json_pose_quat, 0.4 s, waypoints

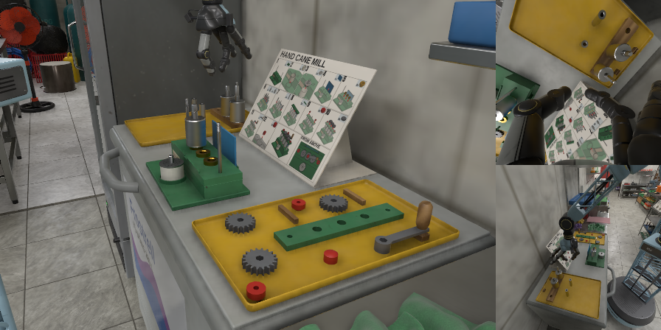R 666 -342 1081, 6 -2 -100, 95 -31 6, 24, tips 0 -25 176, 30 125 157, 0 22 178, -30 124 157. Base. Camera -492 -784 1286, 88 26 -39, 29 -96 0
{"arm": {"position": [0.666, -0.342, 1.081], "rotation": [0.026, 0.810, 0.586, 0.020], "gripper": 0.024, "thumb": [0.000, -0.025, 0.176], "index": [0.030, 0.125, 0.157], "middle": [0.000, 0.022, 0.178], "ring": [-0.030, 0.124, 0.157]}, "base": [0.000, 0.000, 0.000]}

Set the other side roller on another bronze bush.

{"arm": {"position": [0.814, -0.319, 1.063], "rotation": [0.027, 0.807, 0.590, 0.024], "ring": [-0.030, 0.125, 0.157]}}
